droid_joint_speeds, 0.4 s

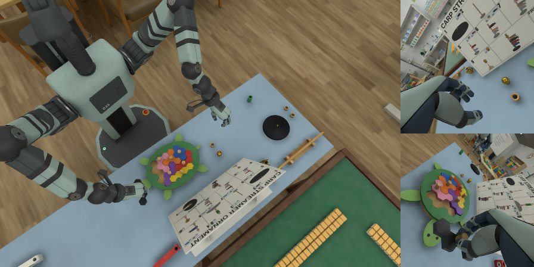R joints 151 18 -4 119 -21 -15 -62, 458 -178 812, 0 -1 -100, 56 83 -1, 6, tips 13 30 104, 20 48 105, 6 49 105, -8 35 49. L joints 155 31 26 119 44 1 -8, 505 246 875, 1 0 -100, -98 -18 -1, 26, tips 13 -20 105, 20 -59 105, 6 -59 105, -8 -33 55. Torso joints 551. Base. Camera 732 -116 1797, -25 27 -93, 73 68 0

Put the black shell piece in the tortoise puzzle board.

[-0.06, -0.35, 0.44, 0.15, 0.08, 0.34, 0.33, 1.00, 0.000, 0.000, 0.000, 0.000, 0.000, 0.000, 0.000, 0.000, 0.000, 0.000, 0.000, 0.000, 0.00, 0.00, 0.00, 0.00, 0.00, 0.00, 0.00, 0.68, 0.000, 0.000, 0.000, 0.000, 0.000, 0.000, 0.000, 0.000, 0.000, 0.000, 0.000, 0.000, 0.000, 0.000, 0.000, 0.000]
